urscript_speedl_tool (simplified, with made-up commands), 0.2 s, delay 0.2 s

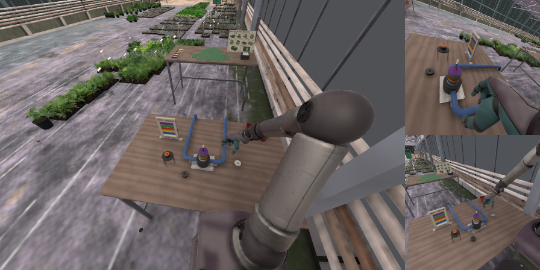R 144 622 442, -20 96 -19, -71 0 71, 32, tips 15 14 124, 15 79 126, 6 43 74, -10 40 66, -21 39 60. Base. Camera 778, 0 75 66, 100 0 0

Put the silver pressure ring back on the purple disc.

speedl(in_tool([-0.132, -0.075, 0.149, -0.10, 0.00, 0.35]), a=5)
rq_move(163)
set_thumb([0.000, 0.000, 0.000])
set_index([0.000, 0.000, 0.000])
set_middle([0.000, 0.000, 0.000])
set_ring([0.000, 0.000, 0.000])
set_little([0.000, 0.000, 0.000])
set_base([0.000, 0.000, 0.00])
